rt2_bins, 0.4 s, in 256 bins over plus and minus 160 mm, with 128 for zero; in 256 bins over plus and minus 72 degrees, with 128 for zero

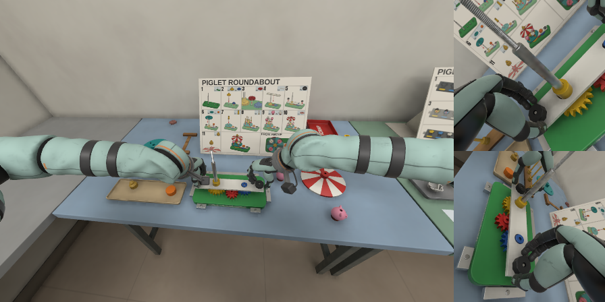R 547 -5 55, 0 -1 -100, 47 88 -1, 29, tips 12 18 105, 20 59 105, 5 60 105. L 531 185 57, -1 -2 -100, -100 -4 1, 29, tips 13 -19 104, 20 -60 105, 6 -61 105. Base. Head 11 26. Camera 228 18 470, 73 17 -67, 18 -98 -5

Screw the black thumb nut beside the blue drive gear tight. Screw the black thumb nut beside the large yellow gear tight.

0 128 128 128 129 128 177 160 129 129 128 128 128 128 129 129 128 129 127 128 128 127 178 160 128 128 128 129 128 129 128 128 128 128 128 128 128 128
